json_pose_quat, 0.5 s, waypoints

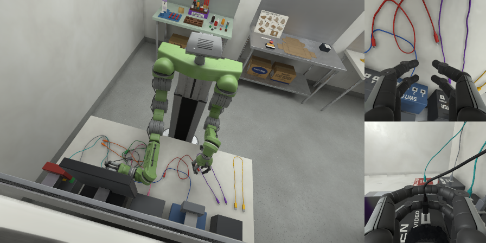R 652 -354 181, 8 -100 -1, 0 1 -100, 0, tips 18 -5 128, 18 5 129, -18 11 130, -18 -11 130. L 494 179 133, 21 0 -98, -33 94 -7, 27, tips 19 21 146, 18 -21 146, -18 -21 147, -18 21 147. Base. Camera 891 22 1124, -59 -3 -81, -23 96 14
{"right": {"position": [0.652, -0.354, 0.181], "rotation": [0.031, -0.029, 0.711, -0.702], "gripper": 0.000, "thumb": [0.018, -0.005, 0.128], "index": [0.018, 0.005, 0.129], "middle": [-0.018, 0.011, 0.130], "ring": [-0.018, -0.011, 0.130]}, "left": {"position": [0.494, 0.179, 0.133], "rotation": [0.102, -0.171, 0.980, -0.019], "gripper": 0.027, "thumb": [0.019, 0.021, 0.146], "index": [0.018, -0.021, 0.146], "middle": [-0.018, -0.021, 0.147], "ring": [-0.018, 0.021, 0.147]}, "base": [0.000, 0.000, 0.000]}

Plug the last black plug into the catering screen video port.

{"right": {"position": [0.658, -0.354, 0.182], "rotation": [0.034, -0.032, 0.711, -0.702], "thumb": [0.019, 0.014, 0.113], "index": [0.018, -0.026, 0.100], "middle": [-0.018, -0.022, 0.100], "ring": [-0.018, 0.021, 0.101]}, "left": {"index": [0.018, -0.022, 0.147]}}
